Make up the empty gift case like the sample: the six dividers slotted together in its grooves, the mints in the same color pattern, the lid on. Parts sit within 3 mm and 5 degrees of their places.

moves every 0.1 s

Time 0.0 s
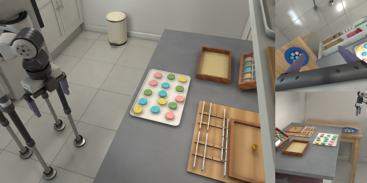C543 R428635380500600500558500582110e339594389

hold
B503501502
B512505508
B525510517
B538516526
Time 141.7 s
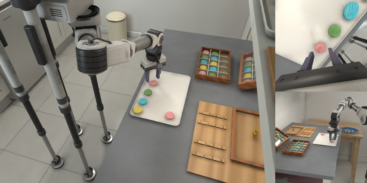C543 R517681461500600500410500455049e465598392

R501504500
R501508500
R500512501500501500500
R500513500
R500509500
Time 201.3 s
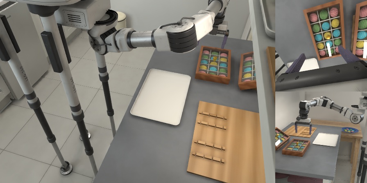C543 R590653492501600501595499468110e537597417

hold
hold
hold
hold
hold
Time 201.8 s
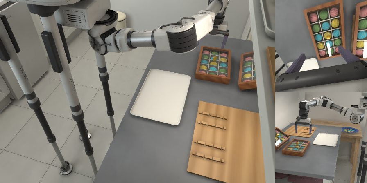C543 R590653492501600501595499468110e537597417

done
